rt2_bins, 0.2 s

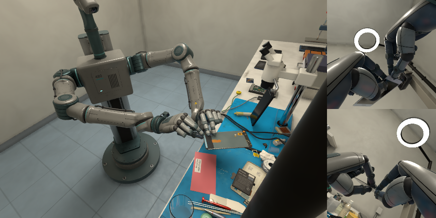R 717 237 168, 74 56 -37, 30 22 93, 0, tips 16 42 122, 18 52 120, 6 34 79, -8 28 65, -17 31 57. L 727 270 167, 96 -29 -1, 1 5 -100, 0, tips 15 -42 120, 23 -53 121, 5 -53 121, -8 -29 64, -17 -31 56. Camera 1022 18 582, -74 24 -63, 37 93 -7

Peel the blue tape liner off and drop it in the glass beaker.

0 128 128 131 116 132 128 255 128 128 128 128 128 128 129 128 127 128 128 127 128 128 128 128 128 128 128 128 128 255 128 128 128 128 128 128 128 128 128 128 128 128 128 128 128
